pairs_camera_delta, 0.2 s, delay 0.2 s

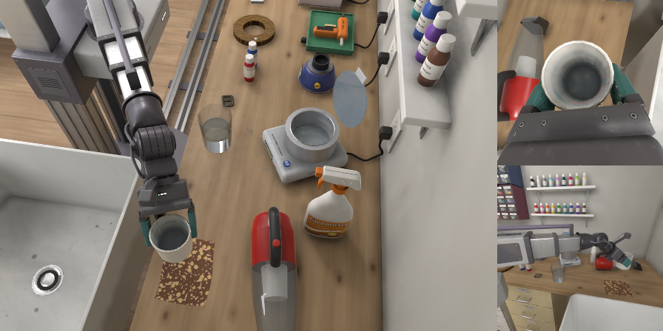R -154 137 792, 16 98 10, -98 17 -11, 77. Camera 944, 0 -54 -84

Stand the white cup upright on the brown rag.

position x=+0 y=+4 z=+6 grip=-6
